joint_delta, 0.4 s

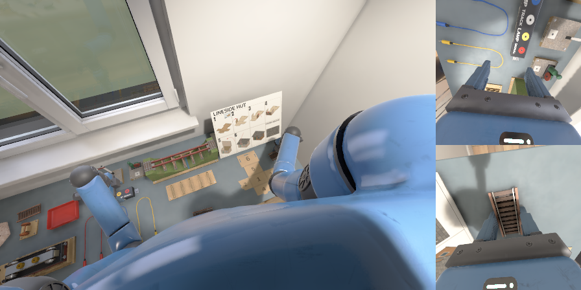R joints 46 13 67 0 -80 -141, 374 -523 14, 0 0 -100, -100 -8 0, 47. L joints 19 2 106 0 -108 -109, 425 331 152, 0 -1 -100, 100 0 0, 74. Torso joints 771. Base. Camera 91 -24 919, 45 -18 -87, -36 -93 0

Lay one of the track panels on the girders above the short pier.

R500500501500500500490 L652516481496503347500 B500500500
